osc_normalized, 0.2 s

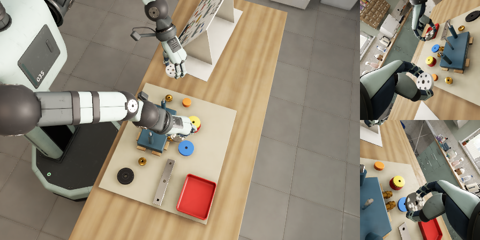R 553 -29 127, -2 1 -100, 88 47 -1, 46, tips 12 9 105, 21 67 105, 6 69 105, -9 36 47. L 468 166 157, 0 0 -100, -85 52 0, 42, tips 13 -12 105, 20 -67 105, 5 -67 106, -9 -36 47. Base. Camera 624 -368 936, -9 42 -90, 95 31 5

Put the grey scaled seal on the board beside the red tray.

[0.229, -0.104, -0.133, 0.005, 0.005, 0.083, 0.22, 0.007, 0.000, 0.000, 0.000, 0.000, 0.000, 0.000, 0.000, 0.000, 0.000, 0.000, 0.000, -0.002, 0.000, 0.001, 0.000, 0.000, 0.000, 0.32, 0.000, 0.000, 0.000, 0.000, 0.000, 0.000, 0.000, 0.000, 0.000, 0.000, 0.000, 0.000, 0.000, 0.000, 0.000]
